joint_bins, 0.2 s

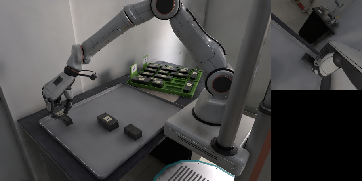R joints -33 34 91 37 41 -107, 573 458 69, 17 0 -99, -1 100 0, 12, tips 20 43 176, 22 91 177, 9 62 93, -14 58 82, -30 58 74. Torso joints 427. Camera -193 732 573, 62 -63 -46, -71 -70 0

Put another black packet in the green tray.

137 110 149 119 117 161 0 129 128 128 128 128 128 128 128 127 128 129 127 128 128 127 128
